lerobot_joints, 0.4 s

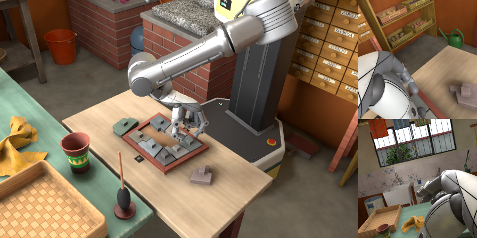R joints 41 60 -11 144 -137 68 -81, 512 -102 1009, 42 75 -51, 89 -23 39, 104, tips 9 -10 133, 25 112 135, 7 113 135, -11 113 131. L joints 89 50 -108 68 -77 102 22, 598 352 746, 11 34 -93, 96 -27 2, 13, tips 16 -30 123, 18 -71 123, 7 -46 80, -11 -43 71. Torso joints 541. Camera 1040 878 1365, -47 -62 -63, -81 58 4
{"right_j1.pos": 40.5, "right_j2.pos": 60.1, "right_j3.pos": -10.8, "right_j4.pos": 144.0, "right_j5.pos": -137.4, "right_j6.pos": 67.9, "right_j7.pos": -81.2, "right_grip.pos": 100, "right_thumb_x.pos": 8.8, "right_thumb_y.pos": -10.0, "right_thumb_z.pos": 133.1, "right_index_x.pos": 24.9, "right_index_y.pos": 112.2, "right_index_z.pos": 134.9, "right_middle_x.pos": 6.5, "right_middle_y.pos": 112.7, "right_middle_z.pos": 135.3, "right_ring_x.pos": -11.4, "right_ring_y.pos": 113.1, "right_ring_z.pos": 131.3, "left_j1.pos": 88.6, "left_j2.pos": 49.8, "left_j3.pos": -108.4, "left_j4.pos": 68.4, "left_j5.pos": -76.7, "left_j6.pos": 102.3, "left_j7.pos": 21.5, "left_grip.pos": 12, "left_thumb_x.pos": 16.2, "left_thumb_y.pos": -29.9, "left_thumb_z.pos": 122.6, "left_index_x.pos": 18.1, "left_index_y.pos": -71.4, "left_index_z.pos": 123.4, "left_middle_x.pos": 7.0, "left_middle_y.pos": -46.5, "left_middle_z.pos": 79.5, "left_ring_x.pos": -10.7, "left_ring_y.pos": -43.4, "left_ring_z.pos": 71.1, "t1.pos": 541.0}

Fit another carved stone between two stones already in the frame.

{"right_j1.pos": 40.6, "right_j2.pos": 60.1, "right_j3.pos": -10.9, "right_j4.pos": 144.0, "right_j5.pos": -137.4, "right_j6.pos": 68.0, "right_j7.pos": -81.2, "right_grip.pos": 100, "right_thumb_x.pos": 8.8, "right_thumb_y.pos": -9.9, "right_thumb_z.pos": 133.1, "right_index_x.pos": 24.9, "right_index_y.pos": 112.2, "right_index_z.pos": 134.9, "right_middle_x.pos": 6.5, "right_middle_y.pos": 112.7, "right_middle_z.pos": 135.4, "right_ring_x.pos": -11.4, "right_ring_y.pos": 113.0, "right_ring_z.pos": 131.4, "left_j1.pos": 89.9, "left_j2.pos": 55.5, "left_j3.pos": -110.0, "left_j4.pos": 74.3, "left_j5.pos": -85.8, "left_j6.pos": 98.0, "left_j7.pos": 5.4, "left_grip.pos": 13, "left_thumb_x.pos": 16.4, "left_thumb_y.pos": -29.8, "left_thumb_z.pos": 122.6, "left_index_x.pos": 17.7, "left_index_y.pos": -72.0, "left_index_z.pos": 124.1, "left_middle_x.pos": 7.0, "left_middle_y.pos": -46.5, "left_middle_z.pos": 79.7, "left_ring_x.pos": -10.6, "left_ring_y.pos": -43.3, "left_ring_z.pos": 70.6, "t1.pos": 541.0}
